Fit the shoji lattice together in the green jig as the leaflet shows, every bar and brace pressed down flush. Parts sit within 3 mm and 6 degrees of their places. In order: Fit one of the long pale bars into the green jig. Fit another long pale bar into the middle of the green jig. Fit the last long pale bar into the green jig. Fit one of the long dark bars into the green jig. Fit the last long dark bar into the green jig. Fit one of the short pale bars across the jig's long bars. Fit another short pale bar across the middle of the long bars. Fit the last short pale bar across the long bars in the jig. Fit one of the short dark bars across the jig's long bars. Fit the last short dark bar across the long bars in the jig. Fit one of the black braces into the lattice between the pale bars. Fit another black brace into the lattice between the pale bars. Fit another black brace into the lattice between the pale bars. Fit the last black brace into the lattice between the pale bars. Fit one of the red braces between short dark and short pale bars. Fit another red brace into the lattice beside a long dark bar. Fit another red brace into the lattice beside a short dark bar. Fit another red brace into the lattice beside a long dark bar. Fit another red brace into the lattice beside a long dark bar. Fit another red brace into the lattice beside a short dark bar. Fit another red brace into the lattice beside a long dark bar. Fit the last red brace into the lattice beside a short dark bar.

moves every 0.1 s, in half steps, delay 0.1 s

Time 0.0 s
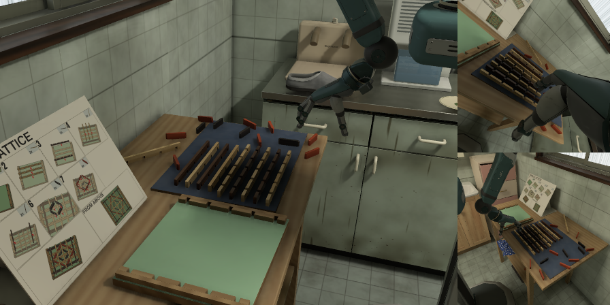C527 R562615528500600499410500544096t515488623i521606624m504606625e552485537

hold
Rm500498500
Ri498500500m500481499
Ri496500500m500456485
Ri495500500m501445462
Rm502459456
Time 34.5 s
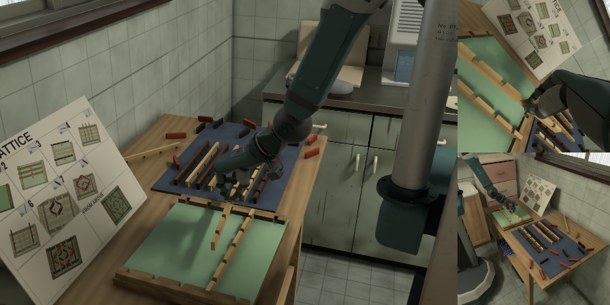C527 R500632465498598517405493530000t515537624i517555626m506541563e563503433

R503500502500500500500 B445500500
B452500500
B459500500
B468500500
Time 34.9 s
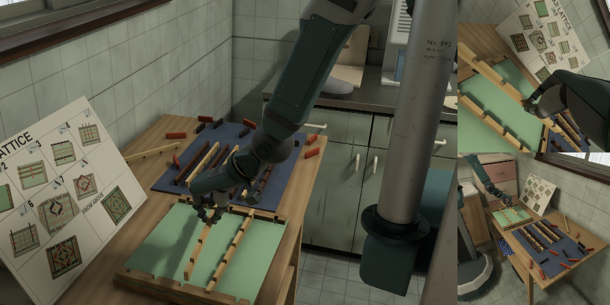C527 R490632447498598517405493530000t515537624i517555626m506541563e553503414

B478500500
B488500500
hold
hold
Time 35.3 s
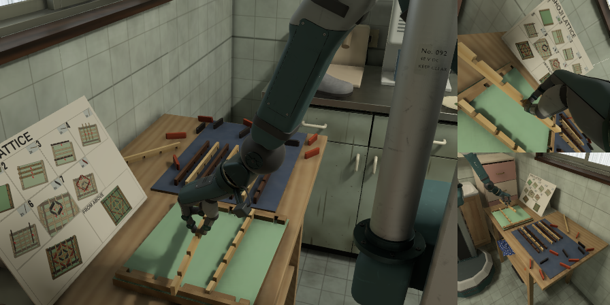C527 R487632441498598517405493530000t515537624i517555626m506541563e550503409

hold
hold
hold
hold
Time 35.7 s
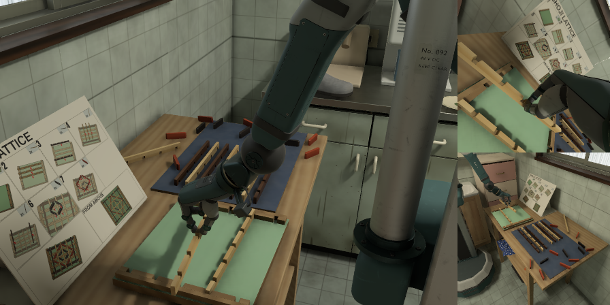C527 R487632441498598517405493530000t515537624i517555626m506541563e550503409

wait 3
R507500521502504501500
R517500544502510504500
R525506565502514504500
R529516576503516505500
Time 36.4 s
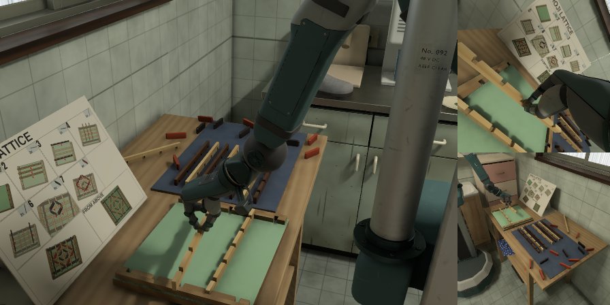C527 R489633448498598518407491535000t515537624i517555626m506541563e552504413

R521534557502512504500
R511546529502506501500
R504538511
R502522504
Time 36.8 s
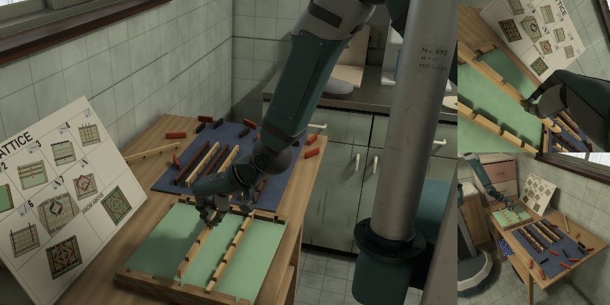C527 R493640457497598519410489541000t515537624i517555626m506541563e549510419

R503510500
hold
hold
hold
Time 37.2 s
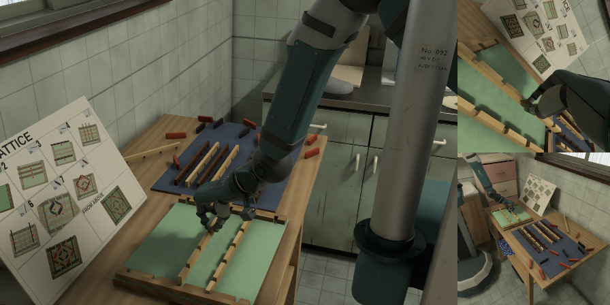C527 R493642458497598520410489541000t515537624i517555626m506541563e549511419

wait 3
R500500500
R500502500
R500504500
R500506500
R501508498
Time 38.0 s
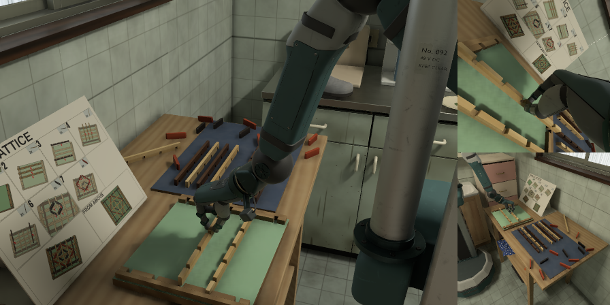C527 R493643458497598520410489541000t515537624i517555626m506541563e549512420

R501510498
hold
hold
hold
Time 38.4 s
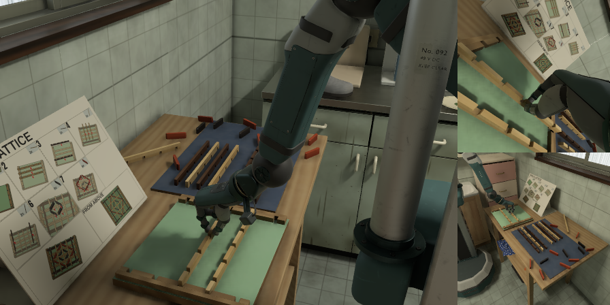C527 R493644457497598520410489541000t515537624i517555626m506541563e548513420

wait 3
R500502497
R500506497499500502500
R500506497
R498506499
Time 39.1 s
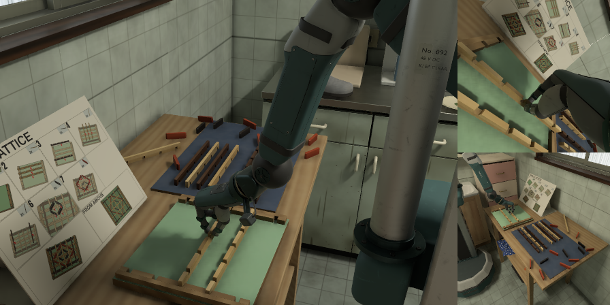C527 R493645457497598520410489542000t515537624i517555626m506541563e547514420

R498506499500500500500
R500506500
R500506500
R500506500
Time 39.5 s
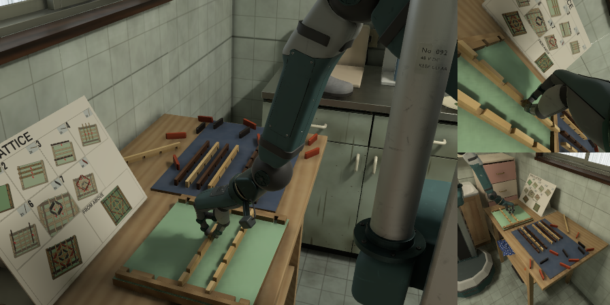C527 R493646457497598519410489542000t515537624i517555626m506541563e547515421

R500504500
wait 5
Rt501505498i501495498
Rt500499500i500499500
Rt500498500i500502500
Rt500496500i499504500
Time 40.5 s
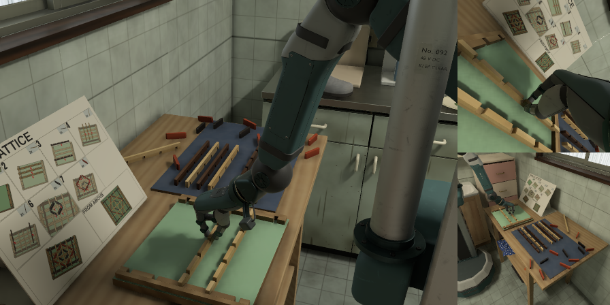C527 R493647457497598520410489542000t515536624i517555626m506541563e546515421

hold
hold
Rt501500500i499503500m500500502
Rm500502506
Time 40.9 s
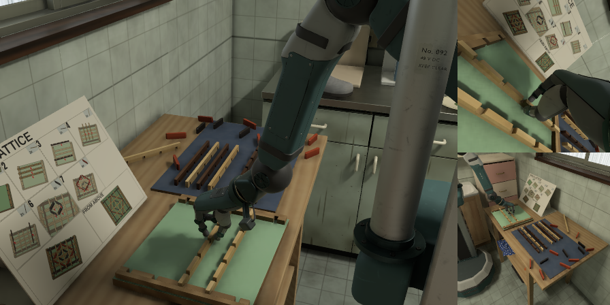C527 R492647457497598520410489542003t515532624i516559626m506541564e546515421

Rm501501505
Rm500501507
R501494498m500501504
R501486498m500501504
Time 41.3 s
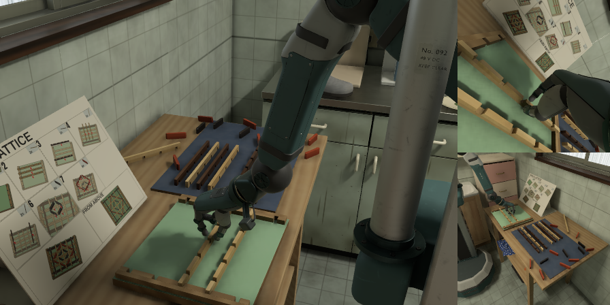C527 R493647457497598520410489542004t515533624i516561626m506543571e547515421

R500470500
R500454503m500500502
R500456510498502496500
R501472518495504493500
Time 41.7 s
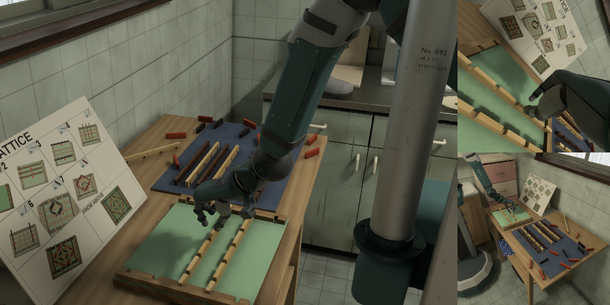C527 R493640458497598520410489542004t515533624i516561626m506543574e549511419

R500486520
R500496510498502496500
hold
R503500500500500500500
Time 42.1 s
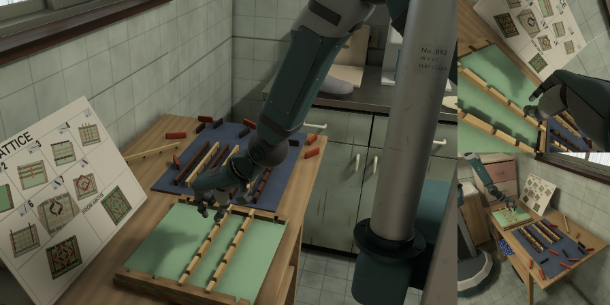C527 R493637460501599517410493544004t515533624i516561626m506543574e551508419

hold
hold
B502500501
B508500502
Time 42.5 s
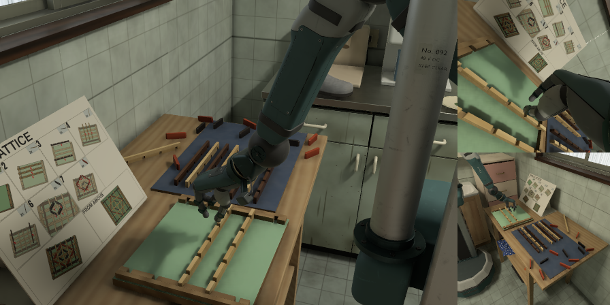C527 R493637460501599517410493544004t515533624i516561626m506543574e551508419

B518500504
R500500503 B528500505
B537500507
B545500509
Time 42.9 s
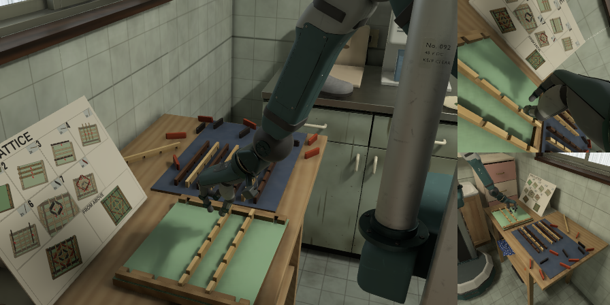C527 R496637467500599517410493543004t515533624i516561626m506543574e554508425

B552501511
B558501513
B563501512
B566501512
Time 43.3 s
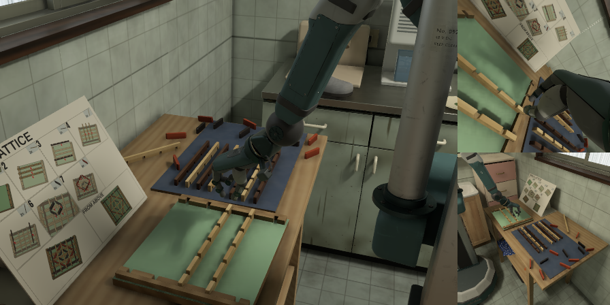C527 R503637484500599517408493539004t515533624i516561626m506543574e562508442

B568501514
B569501514
B569501514
B567501513
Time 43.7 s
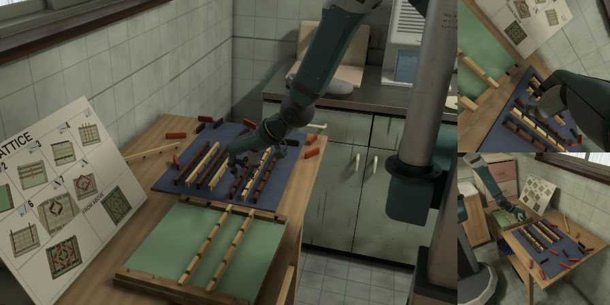C527 R513637509499599517407493535004t515533624i516561626m506543574e575508473

B564501512
B559501511
B553501511
B546500509
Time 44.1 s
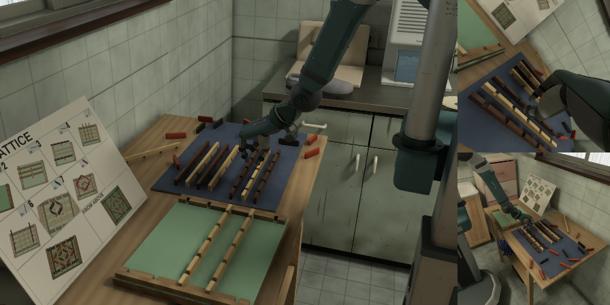C527 R519637529498599517405493531004t515533624i516561626m506543574e583508495

B538500506
B530500506
B520500505
B511500503
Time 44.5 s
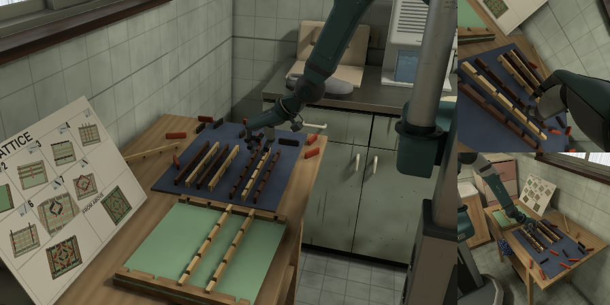C527 R522637539498599517405493530004t515533624i516561626m506543574e586508505

hold
hold
hold
hold
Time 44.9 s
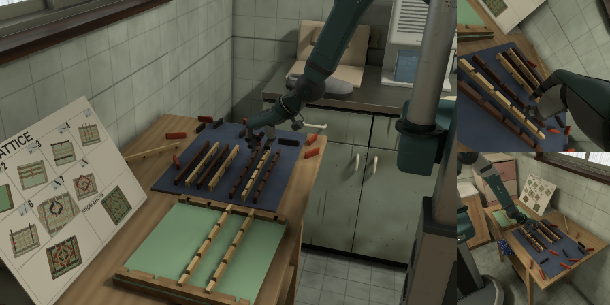C527 R522637540498599517405493530004t515533624i516561626m506543574e587508508

hold
hold
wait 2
R504520501
R506540502500502500500
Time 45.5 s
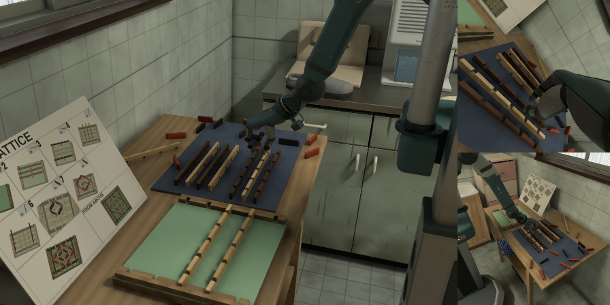C527 R522638540498599517405493530004t515533624i516561626m506543574e586509508

R506550502
R503550502
R502538501
R501522498
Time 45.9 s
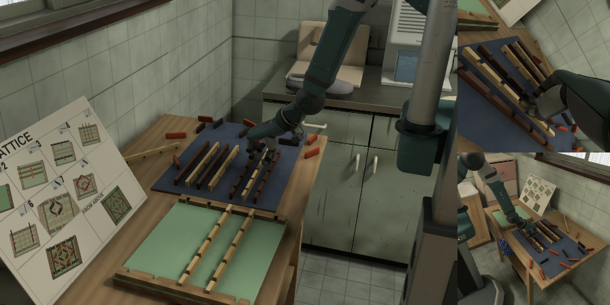C527 R524648541498599517405493530004t515533624i516561626m506543574e582517511

R501510498
hold
hold
hold
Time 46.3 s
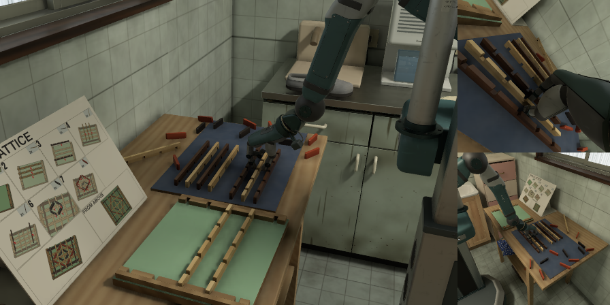C527 R524650540498599517405493530004t515533624i516561626m506543574e581518511

R500498500
hold
R500498500
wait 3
Rt500504500i501493499
hold
Rt500504500i501494500
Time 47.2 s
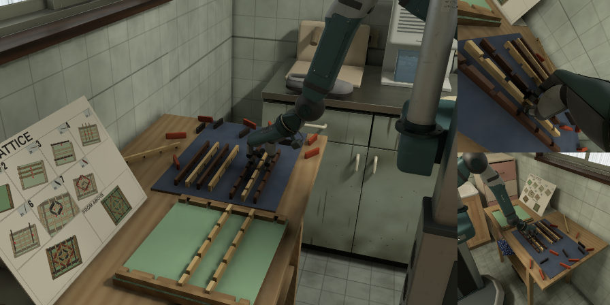C527 R524650540498599517405493530000t515535624i516557625m506543574e581517511

Rt499500500i500499500
Rt500503499i500496499
R502500501t501507498i501492497m500500497
Rt501509497i501491496
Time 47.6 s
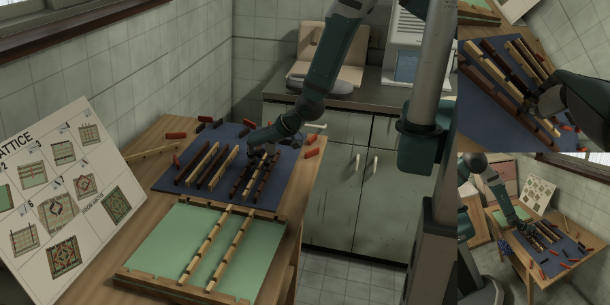C527 R524650540498599517405493530000t515536624i516556626m506543574e581517511

Rm500500497
R500494500t501510497i502491497m500500497
R500488500m500500497
R500476500m500500497
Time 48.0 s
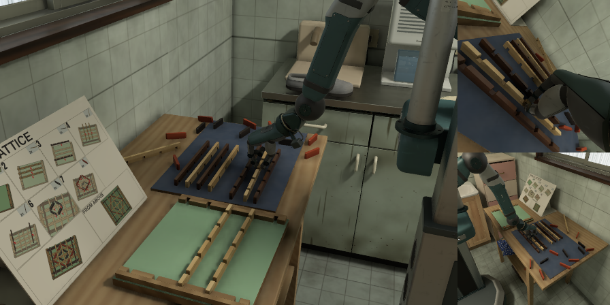C527 R524649541498599517405493530000t515537624i517555625m506543569e582516511

R501460498
R497444500m500500497
R488430506
R472438513
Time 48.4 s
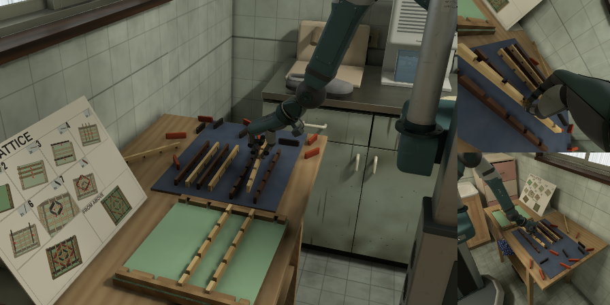C527 R522637541498599517405493530000t515537624i517555625m506543566e587508508

R449460523m500501497
R441482527
R454494520
R474498510
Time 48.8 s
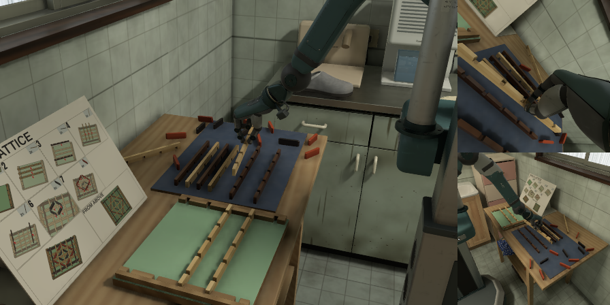C527 R513632546498599517405493530000t515537624i517555625m506544563e587508508

hold
R499500502502500501500
R500500500
hold
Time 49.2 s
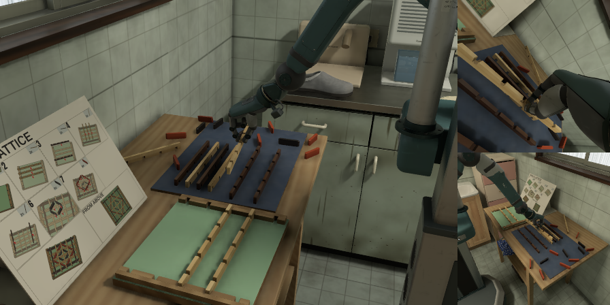C527 R511632547498599517405493530000t515537624i517555625m506544563e586510509

R500500500500500500500
Rt502509497m499498499
hold
Rm499498500
hold
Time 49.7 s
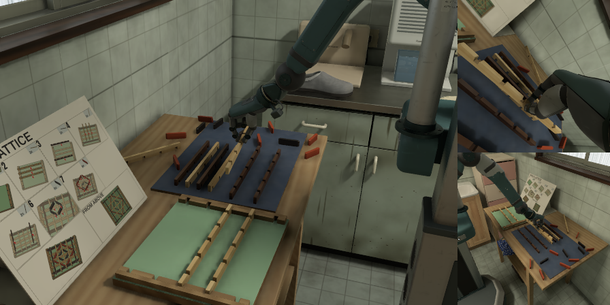C527 R511632547498599517405493530000t516537624i517555625m505542563e586510509

Rm500499501
Rm500499501
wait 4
B498500500
B492500499
B482500498
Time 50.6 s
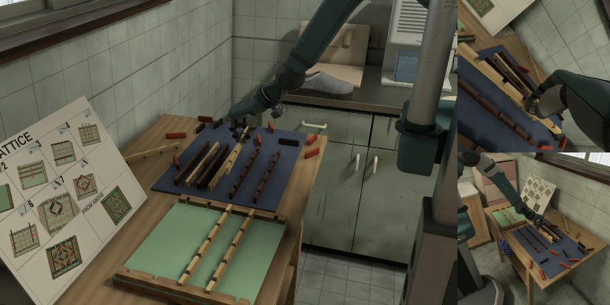C527 R510632546498599517405493530000t516537624i517555625m505541564e585510507

R500498497 B472500497
B464500497
B456500496
B449500495
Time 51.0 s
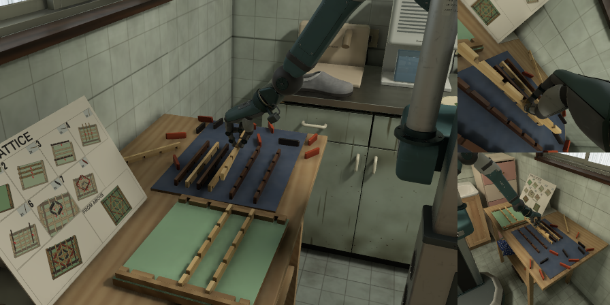C527 R507632537498599517405493531000t516537624i517555625m505541564e582510498

B442500494
B438501493
B434501493
B432500495
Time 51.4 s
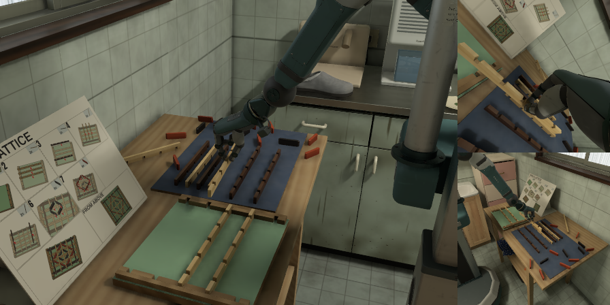C527 R500632514498599517406493533000t516537624i517555625m505541564e572510470

B430500495
B431501493
B433501493
B435500495
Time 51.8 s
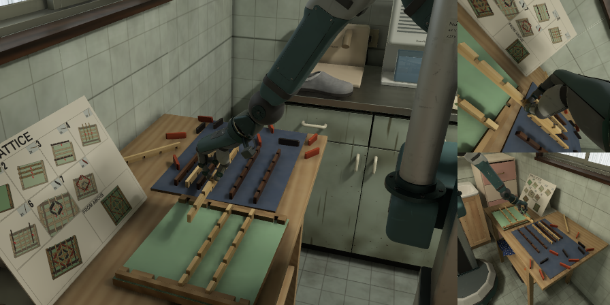C527 R490632488499599517406493534000t516537624i517555625m505541564e562510444

B439500496
B445500495
B452500495
B460500496
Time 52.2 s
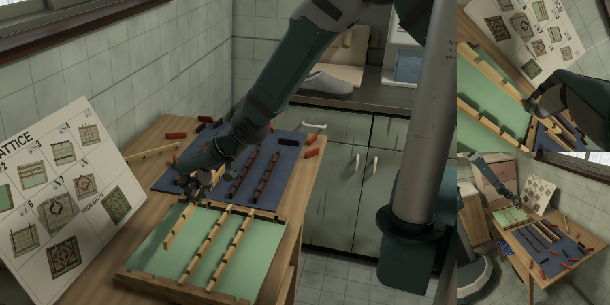C527 R482632468499599517407493535000t516537624i517555625m505541564e555510426

B468500497
B477500498
B487500498
R502500501
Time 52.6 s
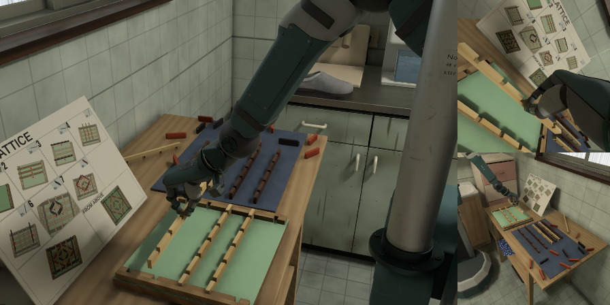C527 R477632456499599517407493536000t516537624i517555625m505541564e550510413

hold
hold
hold
hold
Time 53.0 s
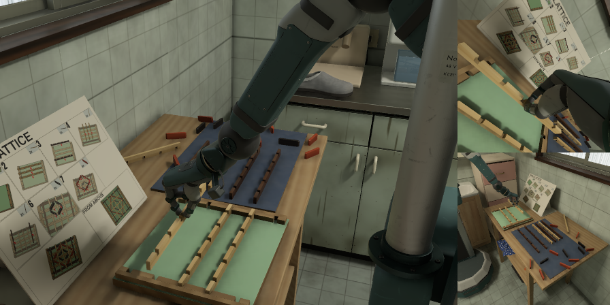C527 R478632456499599517407493537000t516537624i517555625m505541564e550510413

hold
hold
hold
hold
hold
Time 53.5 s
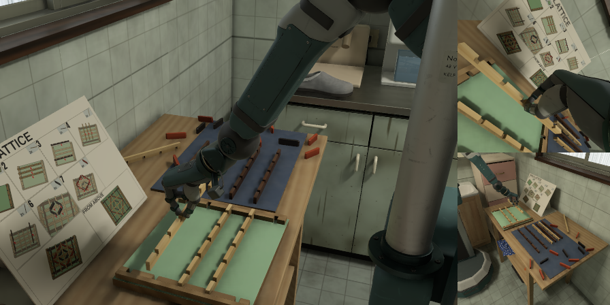C527 R477632456499599517407493537000t516537624i517555625m505541564e550510413

hold
R508506519502502501500
R512514537503506500500
R510534533
R506550518
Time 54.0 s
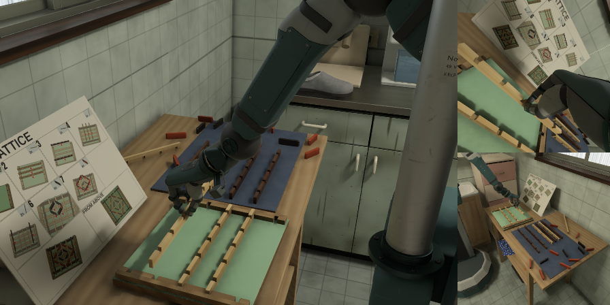C527 R479634461499598518408492539000t516537624i517555625m505541564e550511415

R502542507
R502524501
hold
hold
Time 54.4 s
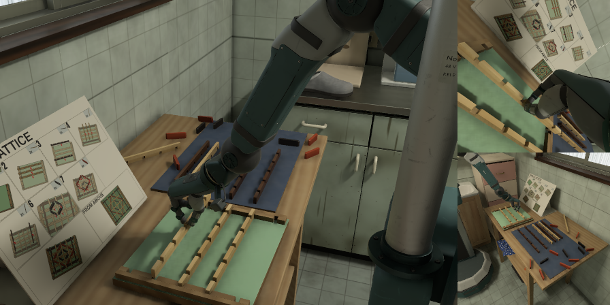C527 R480642462500598518408493539000t516537624i517555625m505541564e547517418

hold
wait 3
R502500501
R500502503500500503500
R499504502
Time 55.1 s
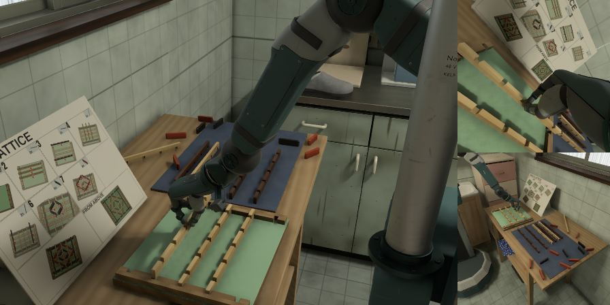C527 R480642462500598518408492539000t516537624i517555625m505541564e547518418

R500506500500500500500
R501508498
R501510498
hold
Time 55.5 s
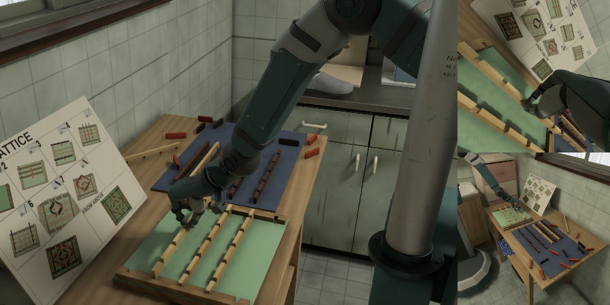C527 R480644462499598519408492539000t516537624i517555625m505541564e546519418

hold
hold
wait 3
R500502497
R500506497
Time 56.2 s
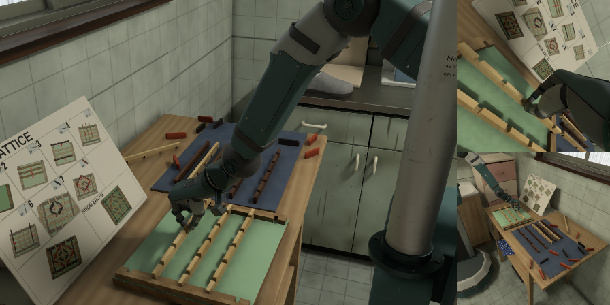C527 R479644462499598519408492539000t516537624i517555625m505541564e546519418

R500510497
R500510500
R500510500
R500508500
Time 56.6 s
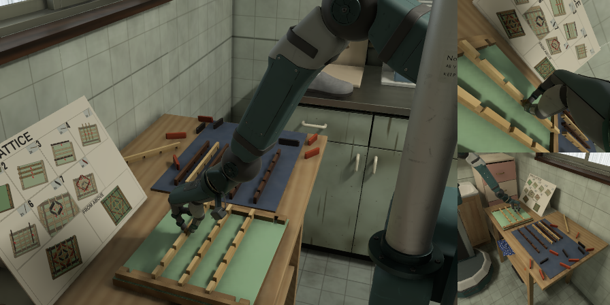C527 R479646462499598519408492539000t516537624i517555626m505541564e545521419

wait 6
Rt501505499i501495499
Rt501500500i500499500
Rt500498500i500502500
Rt500496500i499504500
Rt500496500
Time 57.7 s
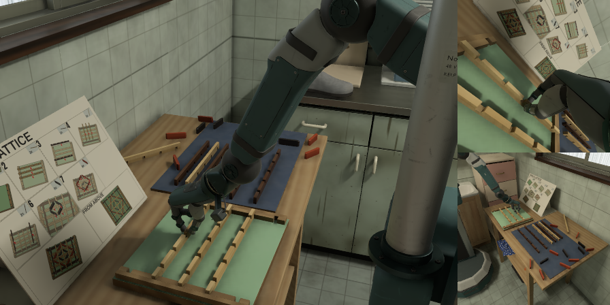C527 R479647462499598519408492539000t516536624i517556626m505541564e545521419

Ri499504500m500500501
Rt500499500i499503499m501501504
Rm501500504
Rm500502506
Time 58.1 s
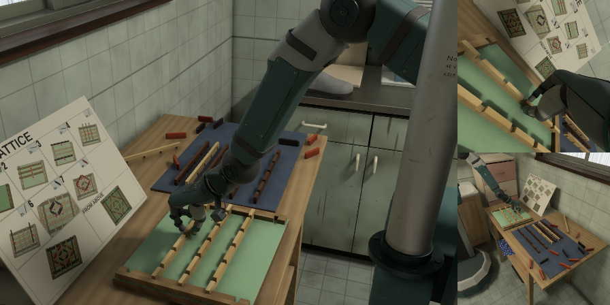C527 R479647462499598519408492539004t515532624i516561625m506541566e545521419

Rm500501504
Rm500501503
Rt500499500m500500502
R500494500m500500502
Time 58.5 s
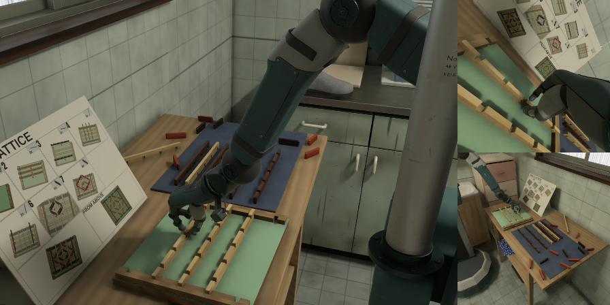C527 R479647462499598519408492539005t515532624i516562625m506542571e545521419

R500488500m500500502
R501478498
R501468498m500501502
R511462499
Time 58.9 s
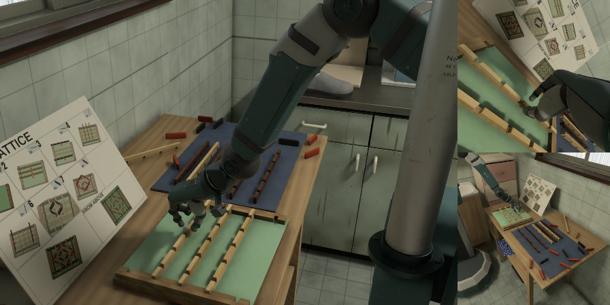C527 R479643462499598519408492539006t515531624i516562625m506542573e547518418

R530464501502498497500
R540476501504496495500
R534490502505498497500
R522498502502498497500
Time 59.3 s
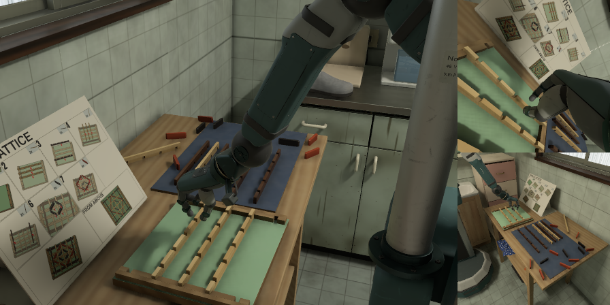C527 R485637462501598521408493537006t515531624i516562625m506543574e550513417

R510500500
hold
hold
hold
B502500500
